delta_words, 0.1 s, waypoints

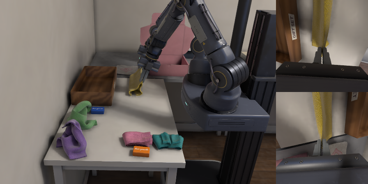R 39 513 1465, -32 95 0, -95 -32 -1, 4. L 39 512 1253, -32 95 0, 95 32 0, 4. Base. Camera 1371, 1 42 91, 100 -3 0

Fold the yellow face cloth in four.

R right 32 down 25 away 1 tipaway 0 close 4 L right 32 down 25 tipaway 0 close 4 B500500500
